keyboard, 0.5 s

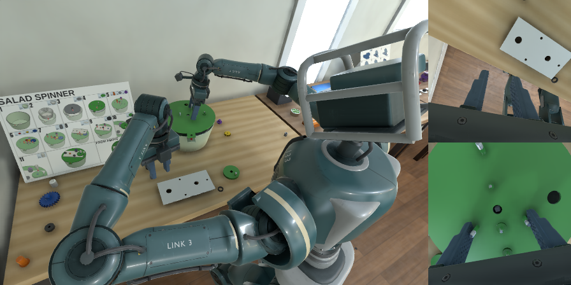R -46 537 772, -20 98 -4, -19 0 98, 77. L -113 494 404, 0 100 -1, 76 1 65, 33. Base. Camera 695, 6 68 73, 100 -9 0

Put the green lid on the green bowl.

R> d1 f7 x10
